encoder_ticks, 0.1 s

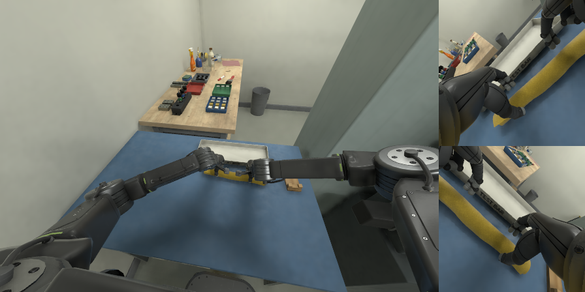R joints 88 27 -119 102 -143 57 -81, 532 -59 45, 0 3 -100, 100 6 0, 47, tips 12 9 104, 20 69 105, 5 70 105, -8 34 55, -18 33 50. L joints 44 32 -62 102 25 -72 52, 540 82 45, -1 -4 -100, -99 16 0, 47, tips 13 -9 105, 20 -69 106, 6 -69 105, -8 -34 56, -18 -33 50. Torso joints 792. Base. Camera 135 14 605, 70 11 -70, 16 -99 0
3044,2353,696,3211,425,2700,1124,47,12,9,104,20,69,105,5,70,105,-8,34,55,-18,33,50,2548,2410,1347,3210,2337,1233,2645,47,13,-9,105,20,-69,106,6,-69,105,-8,-34,56,-18,-33,50,792,0,0,2048

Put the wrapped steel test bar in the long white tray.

3009,2342,689,3175,393,2683,1137,47,12,9,104,20,69,105,5,70,105,-8,34,55,-17,33,49,2528,2397,1337,3170,2312,1273,2645,48,13,-9,105,20,-70,106,6,-69,105,-8,-34,56,-18,-33,49,792,0,0,2048
